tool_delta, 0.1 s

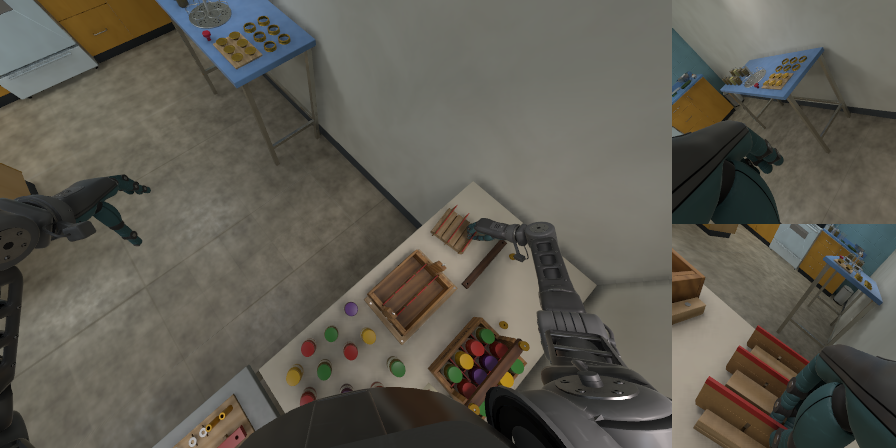R 550 866 258, -1 100 1, -75 -1 66, 0, tips 15 40 124, 23 53 125, 6 54 125, -10 41 63. L -411 432 178, 0 100 0, 18 0 -98, 96, tips 15 12 123, 21 -106 124, 4 -106 125, -13 -107 122. Base. Camera 1722, 0 94 34, 100 0 0

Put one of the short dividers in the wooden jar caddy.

R500499466500500496500t501511496i499493497m500494497r500500498 L500500500 B500500500
